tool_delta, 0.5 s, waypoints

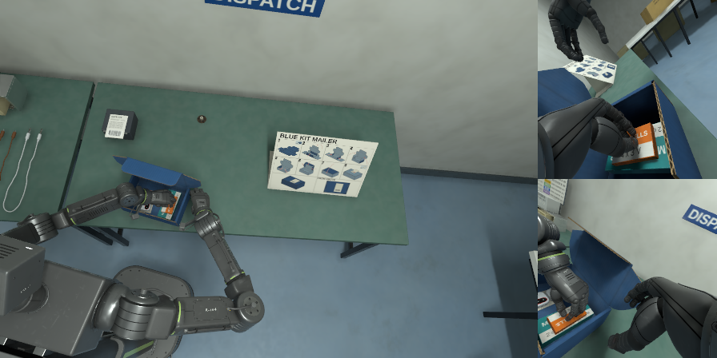R -141 1245 373, -29 94 18, -10 -22 97, 53, tips 12 6 105, 18 72 105, 4 72 105, -10 72 102, -23 73 92. L -255 1379 399, 15 99 3, -97 16 -17, 3, tips 13 -32 104, 17 -47 106, 4 -47 105, -10 -48 103, -23 -49 91. Base. Camera 2227, 11 93 36, 99 -12 0

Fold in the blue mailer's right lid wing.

R440548509496544524501t500500500i500500500m500501500r500500500l500501500 L500501509500500500504t499505501i500500500m500500500r500500500l500499500 B500500500
